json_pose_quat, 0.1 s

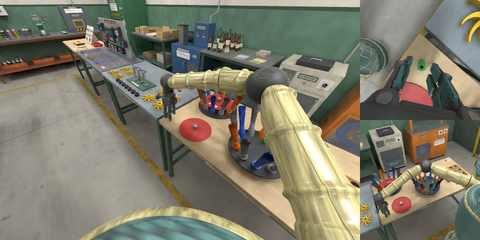R 778 284 65, 0 0 -100, 99 -15 0, 45. Base. Camera 131 24 627, 72 21 -67, 28 -96 0
{"arm": {"position": [0.778, 0.284, 0.065], "rotation": [0.001, 0.758, 0.653, -0.001], "gripper": 0.045}, "base": [0.000, 0.000, 0.000]}

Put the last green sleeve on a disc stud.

{"arm": {"position": [0.782, 0.286, 0.055]}}
